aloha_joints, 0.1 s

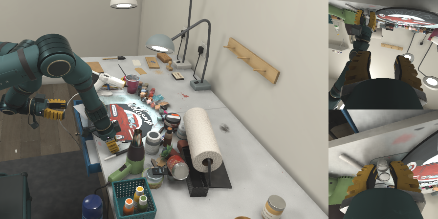R joints -9 67 0 96 -97 23 103, 612 -48 19, 37 -2 -93, 7 100 0, 28. L joints -45 89 -32 146 24 -112 31, 427 83 131, 97 -21 -12, 21 98 0, 52. Torso joints 110. Camera 382 -951 844, 36 75 -55, 93 -35 13
[-0.783, 1.551, -0.562, 2.540, 0.425, -1.960, 0.549, 0.59, -0.151, 1.169, -0.005, 1.673, -1.697, 0.402, 1.793, 0.32, 0.110]

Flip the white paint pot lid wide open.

[-0.784, 1.552, -0.562, 2.540, 0.426, -1.960, 0.549, 0.57, -0.167, 1.120, 0.000, 1.743, -1.729, 0.414, 1.843, 0.30, 0.110]
